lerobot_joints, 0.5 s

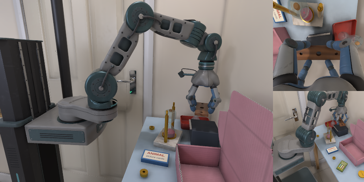R joints 25 -39 23 89 0 67 -13, 615 28 167, 1 0 -100, 89 45 1, 71, tips 0 -46 157, 46 0 157, 0 45 157, -45 0 157. Torso joints 568. Base. Camera 388 -638 406, -8 96 -26, 100 8 0
{"j1.pos": 25.5, "j2.pos": -39.3, "j3.pos": 23.3, "j4.pos": 89.5, "j5.pos": 0.3, "j6.pos": 66.8, "j7.pos": -13.0, "grip.pos": 45, "thumb_x.pos": 0.0, "thumb_y.pos": -45.5, "thumb_z.pos": 157.0, "index_x.pos": 45.8, "index_y.pos": 0.0, "index_z.pos": 157.2, "middle_x.pos": 0.0, "middle_y.pos": 44.9, "middle_z.pos": 157.4, "ring_x.pos": -45.0, "ring_y.pos": 0.0, "ring_z.pos": 157.3, "t1.pos": 568.1, "forward.pos": 0.0, "left.pos": 0.0, "turn_left.pos": 0.0}

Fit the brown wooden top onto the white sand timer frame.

{"j1.pos": 29.2, "j2.pos": -47.2, "j3.pos": 2.2, "j4.pos": 107.6, "j5.pos": 0.3, "j6.pos": 70.3, "j7.pos": -5.3, "grip.pos": 35, "thumb_x.pos": 0.0, "thumb_y.pos": -37.8, "thumb_z.pos": 155.6, "index_x.pos": 33.7, "index_y.pos": 0.0, "index_z.pos": 154.9, "middle_x.pos": 0.0, "middle_y.pos": 33.0, "middle_z.pos": 155.1, "ring_x.pos": -32.0, "ring_y.pos": 0.0, "ring_z.pos": 154.6, "t1.pos": 568.1, "forward.pos": 0.0, "left.pos": 0.0, "turn_left.pos": 0.0}
